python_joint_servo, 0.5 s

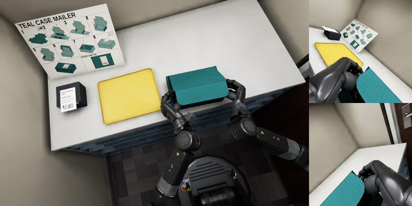R joints 20 14 -51 108 -41 -80 142, 509 -70 974, 84 36 -40, 40 -92 0, 2, tips 16 42 122, 21 60 125, 4 58 124, -12 59 121, -28 59 109. L joints 12 21 -35 113 -30 -61 131, 523 135 972, 78 -48 -40, -53 -85 0, 2, tips 16 -42 122, 21 -61 125, 4 -58 124, -13 -63 121, -28 -58 109. Torso joints 379. Base. Camera 248 218 1704, 34 1 -94, -24 -96 -10
right.servo_j([0.342, 0.242, -0.886, 1.882, -0.723, -1.398, 2.475])
right.gripper.move(0.002)
right.move_thumb(0.016, 0.042, 0.122)
right.move_index(0.021, 0.060, 0.125)
right.move_middle(0.004, 0.058, 0.124)
right.move_ring(-0.012, 0.059, 0.121)
right.move_little(-0.028, 0.059, 0.109)
left.servo_j([0.204, 0.374, -0.612, 1.965, -0.520, -1.069, 2.282])
left.gripper.move(0.002)
left.move_thumb(0.016, -0.042, 0.122)
left.move_index(0.021, -0.061, 0.125)
left.move_middle(0.004, -0.058, 0.124)
left.move_ring(-0.013, -0.063, 0.121)
left.move_little(-0.028, -0.058, 0.109)
torso.move(0.379)
base.move(0.000, 0.000, 0.000)

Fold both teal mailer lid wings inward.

right.servo_j([0.341, 0.245, -0.887, 1.877, -0.718, -1.385, 2.477])
right.gripper.move(0.006)
right.move_thumb(0.016, 0.040, 0.122)
right.move_index(0.021, 0.063, 0.125)
right.move_middle(0.004, 0.060, 0.124)
right.move_ring(-0.012, 0.062, 0.121)
right.move_little(-0.028, 0.062, 0.109)
left.servo_j([0.209, 0.374, -0.615, 1.959, -0.509, -1.063, 2.278])
left.gripper.move(0.000)
left.move_thumb(0.017, -0.049, 0.119)
left.move_index(0.021, -0.053, 0.123)
left.move_middle(0.004, -0.057, 0.124)
left.move_little(-0.028, -0.057, 0.109)
